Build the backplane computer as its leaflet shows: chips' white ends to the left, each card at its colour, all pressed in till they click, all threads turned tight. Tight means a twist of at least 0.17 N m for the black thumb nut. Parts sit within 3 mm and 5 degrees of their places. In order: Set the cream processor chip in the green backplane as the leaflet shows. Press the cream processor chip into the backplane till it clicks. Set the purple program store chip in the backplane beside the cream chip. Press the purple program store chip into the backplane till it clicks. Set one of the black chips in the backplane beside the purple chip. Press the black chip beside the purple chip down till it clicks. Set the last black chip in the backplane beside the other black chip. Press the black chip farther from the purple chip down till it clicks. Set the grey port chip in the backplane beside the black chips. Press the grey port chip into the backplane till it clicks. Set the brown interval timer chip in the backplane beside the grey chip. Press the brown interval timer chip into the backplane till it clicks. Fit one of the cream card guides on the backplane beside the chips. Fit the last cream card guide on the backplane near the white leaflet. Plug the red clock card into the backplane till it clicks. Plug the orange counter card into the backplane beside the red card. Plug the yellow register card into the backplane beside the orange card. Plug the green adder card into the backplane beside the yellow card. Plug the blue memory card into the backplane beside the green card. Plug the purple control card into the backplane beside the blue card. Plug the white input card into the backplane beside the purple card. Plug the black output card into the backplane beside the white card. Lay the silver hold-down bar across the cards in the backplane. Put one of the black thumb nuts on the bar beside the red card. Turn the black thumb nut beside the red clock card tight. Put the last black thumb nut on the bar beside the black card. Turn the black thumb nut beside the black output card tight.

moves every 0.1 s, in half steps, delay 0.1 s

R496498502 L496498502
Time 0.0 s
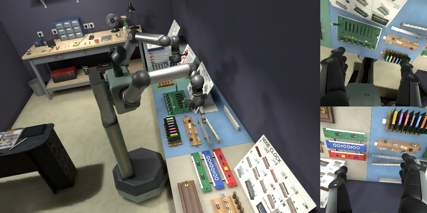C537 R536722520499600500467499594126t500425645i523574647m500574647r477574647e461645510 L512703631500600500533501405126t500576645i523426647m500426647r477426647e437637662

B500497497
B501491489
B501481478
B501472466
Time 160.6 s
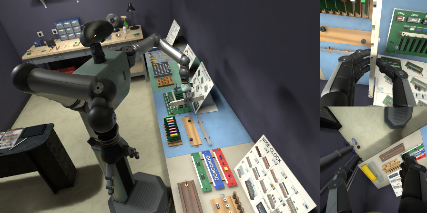C537 R454654370499600501533499594126t500425645i523574647m500574647r477574647e389576409 L523753607501600496488504599008t500513644i523487646m500487646r477487646e475646655

L487496560502552499500
L488496562500550500500
L492494564500550500500
L495494567500552500500
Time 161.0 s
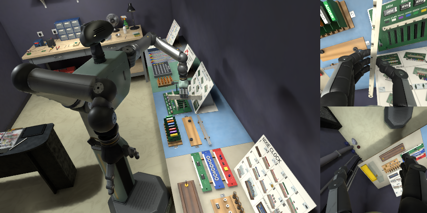C537 R454654370499600501533499594126t500425645i523574647m500574647r477574647e389576409 L520752620498600496526505597008t500513644i523487646m500487646r477487646e468644659

L500496567502552499500
L501496566502552499500
L503496565500550500500
L502496568500552500500
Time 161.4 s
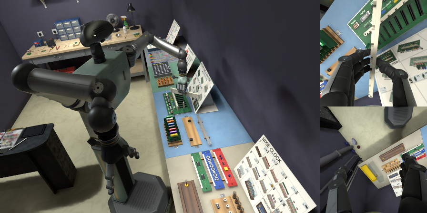C537 R454654370499600501533499594126t500425645i523574647m500574647r477574647e389576409 L520752635497600497560504580008t500513644i523487646m500487646r477487646e463642660

L502498568502552499500
L504502567502552499500
L504510567502552499500
L503518565502550499500
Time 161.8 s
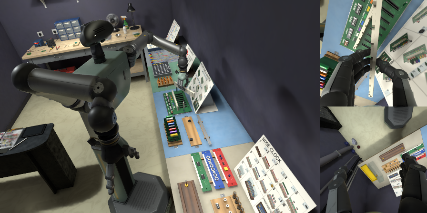C537 R454654370499600501533499594126t500425645i523574647m500574647r477574647e389576409 L521752650496600498586505551008t500513644i523487646m500487646r477487646e462641661

L502538562500548500500
L502558555500542500500
L502582535502528499500
L501592511502510499500
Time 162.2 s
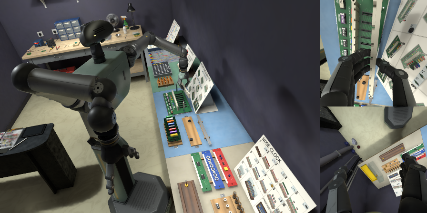C537 R454654370499600501533499594126t500425645i523574647m500574647r477574647e389576409 L522761663495600499598505518008t500513644i523487646m500487646r477487646e466644659

L497578499
L496554497e531520482
L497526499e519510488
L501502497
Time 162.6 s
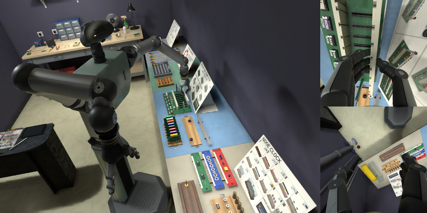C537 R454654370499600501533499594126t500425645i523574647m500574647r477574647e389577409 L522778665495600500599505514008t500512644i523487646m500487646r477487646e475651655

Lt500484493i500510496
hold
hold
hold
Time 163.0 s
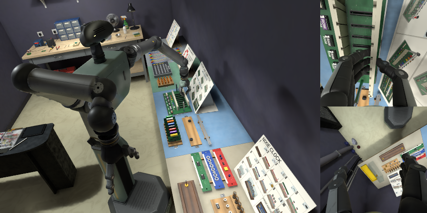C537 R454654370499600501533499594126t500425645i523574647m500574647r477574647e389577409 L523779665495600500599505514008t500513644i523487646m500487646r477487646e475651654

hold
hold
hold
hold
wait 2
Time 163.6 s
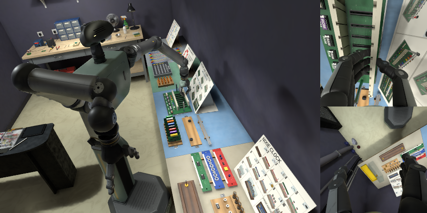C537 R454654370499600501533499594126t500425645i523574647m500574647r477574647e389577409 L523779665495600500599505514008t500513644i523487646m500487646r477487646e475651654

L499496498
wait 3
L499502503499502507500
L502506504497504513500
L502504499498502510500
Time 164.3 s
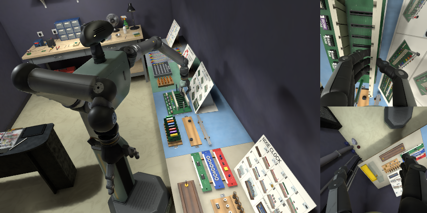C537 R454654370499600501533499594126t500425645i523574647m500574647r477574647e389577409 L523779665493600500599506513008t500513644i523487646m500487646r477487646e476652654

hold
L497496499
hold
hold
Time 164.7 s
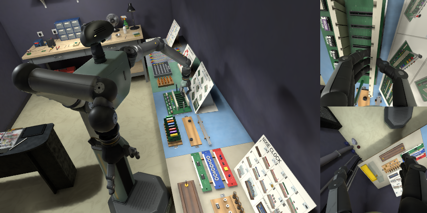C537 R454654370499600501533499594126t500425645i523574647m500574647r477574647e389577409 L524780665489599499599511512008t500513644i523487646m500487646r477487646e480654651

hold
hold
hold
hold
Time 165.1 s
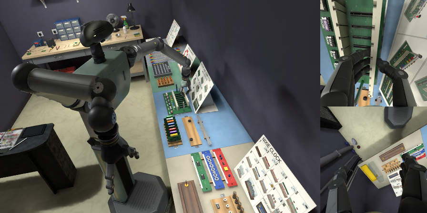C537 R454654370499600501533499594126t500425645i523574647m500574647r477574647e389577409 L523780665489599499599511512008t500513644i523487646m500487646r477487646e480654651

L498500501
L498502501501502497500
L498504501
L498504501
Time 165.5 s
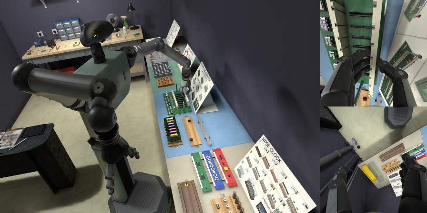C537 R454654370499600501533499594126t500425645i523574647m500574647r477574647e389577409 L524780665490599499599510512008t500513644i523487646m500487646r477487646e480654651

L497504499
L497504499
hold
hold
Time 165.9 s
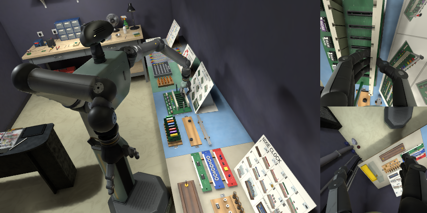C537 R454654370499600501533499594126t500425645i523574647m500574647r477574647e389577409 L524782665490600500599510512008t500513644i523487646m500487646r477487646e480655651

hold
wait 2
L496490502
L496484502
L497486499
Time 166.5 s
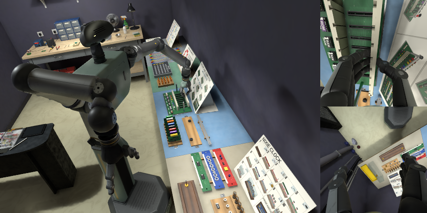C537 R454654370499600501533499594126t500425645i523574647m500574647r477574647e389577409 L524781665490600500599510512008t500513644i523487646m500487646r477487646e480655651

hold
hold
hold
hold
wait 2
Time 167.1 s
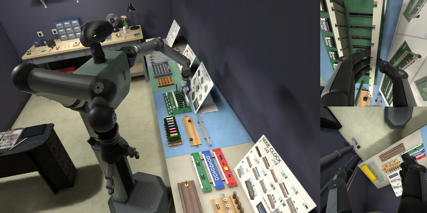C537 R454654370499600501533499594126t500425645i523574647m500574647r477574647e389577409 L524780666490600500599510512008t500513644i523487646m500487646r477487646e479654652

L497498499499498498500
L497502499498498496500
L496504500500498496500
L497502499
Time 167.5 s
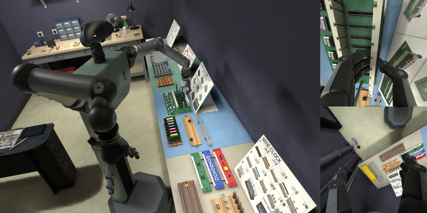C537 R454654370499600501533499594126t500425645i523574647m500574647r477574647e389577409 L524781665492600499599509512008t500513644i523487646m500487646r477487646e479654652

L497502499
L499502498
hold
hold
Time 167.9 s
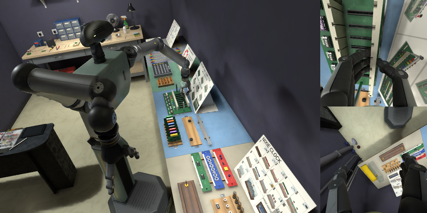C537 R454654370499600501533499594126t500425645i523574647m500574647r477574647e389577409 L524782665492600499599508513008t500513644i523487646m500487646r477487646e479654652

L497498499
hold
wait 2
L498502501
L498510501
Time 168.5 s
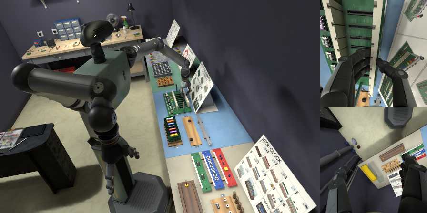C537 R454654370499600501533499594126t500425645i523574647m500574647r477574647e389577409 L523782665492600499599508513008t500513644i523487646m500487646r477487646e479654652

L497514499
L497516499
L498516501
L498514501t500488495i500507497m500507497r500507497
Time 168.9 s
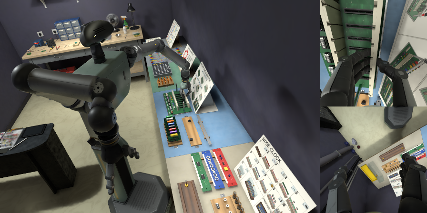C537 R454654370499600501533499594126t500425645i523574647m500574647r477574647e389577409 L523785665492600499599508513008t500513644i523487646m500487646r477487646e480656650

Lt500496498i500502499m500502499r500503499
Lt500501500i500499500m500499500r500499500
hold
Lt500501500i500499500m500499500r500499500
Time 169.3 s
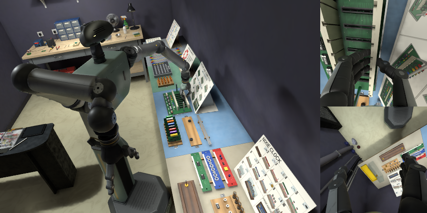C537 R454654370499600501533499594126t500425645i523574647m500574647r477574647e389577409 L523787666492600499599508513011t500514644i523486646m500486646r477486647e481658650

Lt500501500m500499500r500499500
Lt500503500i500497500m500497500r500497500
Lt500508500i500493500m500494500r500493500
Lr500494500
Li500496500r500496500
Lt500502500i500500501m500499500r500499500
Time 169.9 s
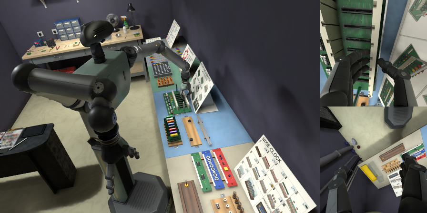C537 R454654370499600501533499594126t500425645i523574647m500574647r477574647e389577409 L524787666492600499599508513019t500518644i523482646m500482646r477482647e481658650

L497484499t500504500i500498500m500497500r500497500
L497464499t500507500i500494500m500494500r500494500
L493450495t500510500i500491500m500490500r500491500
L487444487t500511500i500489500m500489500r500490500
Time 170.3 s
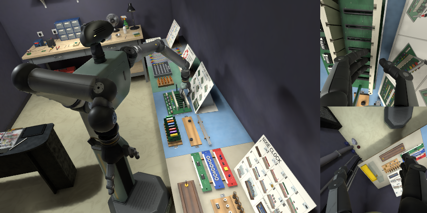C537 R454654370499600501533499594126t500425645i523574647m500574647r477574647e389577409 L523784666492600499599508513029t500524645i523478647m500478647r477477647e480656651

L472446476
L457452463m500496500
L457464463
L465472470
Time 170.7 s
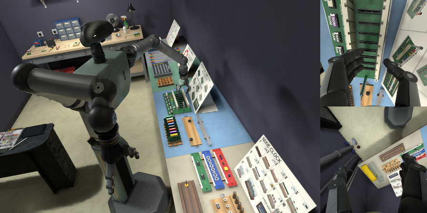C537 R454654370499600501533499594126t500425645i523574647m500574647r477574647e389577409 L518773661493600499599507513049t500534645i523467647m500467647r477468647e471648657

L482484482
L492492493
L497498499
hold
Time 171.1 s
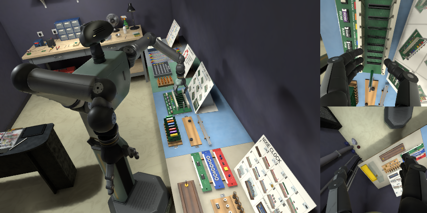C537 R454654370499600501533499594126t500425645i523574647m500574647r477574647e390577409 L514769656492600499599508513050t500535645i523467647m500467647r477467647e466645659

hold
hold
Li500499500m500499500r500498500
Lt500508503i500489501m500491502r500488501
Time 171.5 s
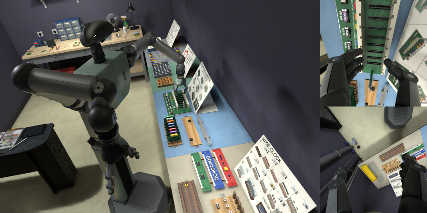C537 R454654370499600501533499594126t500425645i523574647m500574647r477574647e389577409 L514769656492600499599508513050t500535645i523467647m500467647r477467647e466645659

Lt500522504i500464500m500477503r500463500
Lt500532502i500447492m500466501r500447492
Lt500534498i500448486m500467498r500449486
Li500467486
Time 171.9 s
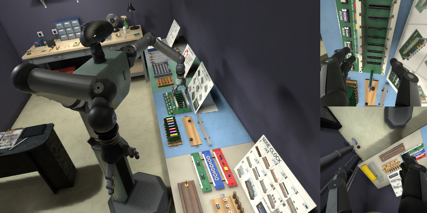C537 R454654370499600501533499594126t500425645i523574647m500574647r477574647e389577409 L514769656492600499599508513097t500556649i523427646m500441650r477427646e466645659

Li500484490r500483490
Li500490492r500490492
Lr500492494
L498494496t500499499m500502499
